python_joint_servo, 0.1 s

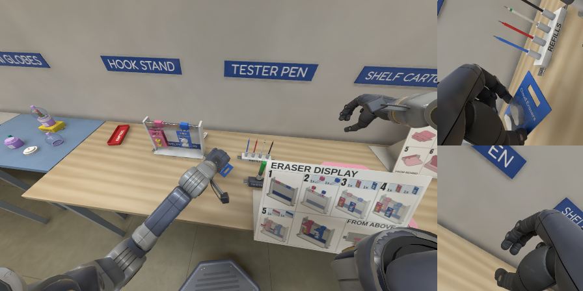R joints 97 88 -60 111 74 -68 28, 453 -442 320, 32 -7 -94, 91 -23 33, 27, tips 16 26 124, 23 67 126, 7 67 125, -10 40 66, -21 39 59. L joints 15 24 -59 107 -2 -61 -3, 502 -43 89, 54 4 -84, -58 74 -34, 25, tips 15 -19 125, 15 -73 126, 7 -44 63, -10 -41 57, -22 -41 51. Torso joints 554. Base. Camera 113 -8 597, 70 -6 -71, -8 -100 0
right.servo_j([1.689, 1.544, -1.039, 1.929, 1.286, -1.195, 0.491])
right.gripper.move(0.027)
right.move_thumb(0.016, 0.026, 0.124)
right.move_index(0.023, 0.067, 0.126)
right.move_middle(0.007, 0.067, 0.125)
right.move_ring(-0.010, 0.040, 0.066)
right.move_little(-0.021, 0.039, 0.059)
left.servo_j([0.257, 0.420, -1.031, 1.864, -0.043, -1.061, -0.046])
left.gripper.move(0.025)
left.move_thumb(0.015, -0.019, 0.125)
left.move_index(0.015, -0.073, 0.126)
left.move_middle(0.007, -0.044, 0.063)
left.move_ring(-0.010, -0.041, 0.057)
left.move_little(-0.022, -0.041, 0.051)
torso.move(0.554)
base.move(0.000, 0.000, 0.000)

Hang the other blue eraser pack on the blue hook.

right.gripper.move(0.026)
right.move_thumb(0.016, 0.025, 0.124)
right.move_middle(0.007, 0.068, 0.125)
right.move_ring(-0.010, 0.040, 0.065)
right.move_little(-0.022, 0.039, 0.059)
left.servo_j([0.304, 0.279, -1.019, 1.934, -0.164, -0.997, 0.028])
left.gripper.move(0.010)
left.move_thumb(0.016, -0.031, 0.123)
left.move_index(0.016, -0.062, 0.124)
left.move_middle(0.007, -0.045, 0.063)
left.move_ring(-0.010, -0.043, 0.056)
left.move_little(-0.022, -0.042, 0.050)
